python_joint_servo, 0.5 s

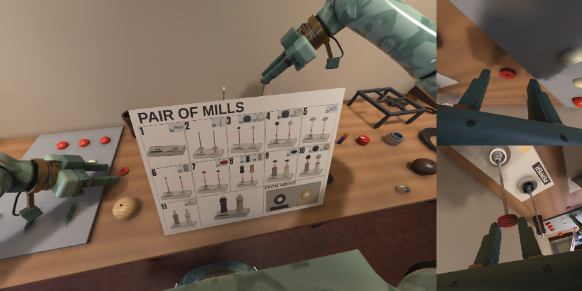R joints 98 53 -69 89 137 -93 -5, 574 -223 214, 21 57 -79, -94 35 0, 25. L joints 89 84 -97 131 90 -47 12, 434 268 35, 41 -45 -79, 74 67 0, 53. Torso joints 282. Base. Head -9 51. Camera 165 -12 431, 62 -10 -77, -16 -99 0
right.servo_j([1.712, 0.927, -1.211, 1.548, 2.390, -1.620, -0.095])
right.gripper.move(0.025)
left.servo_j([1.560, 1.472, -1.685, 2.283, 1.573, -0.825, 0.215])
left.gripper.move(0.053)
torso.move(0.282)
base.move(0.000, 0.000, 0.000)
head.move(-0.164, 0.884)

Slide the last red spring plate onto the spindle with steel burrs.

right.servo_j([1.581, 0.949, -1.202, 1.588, 2.290, -1.505, -0.180])
right.gripper.move(0.001)
left.servo_j([1.531, 1.367, -1.690, 2.236, 1.475, -0.806, 0.310])
left.gripper.move(0.042)
head.move(-0.163, 0.884)
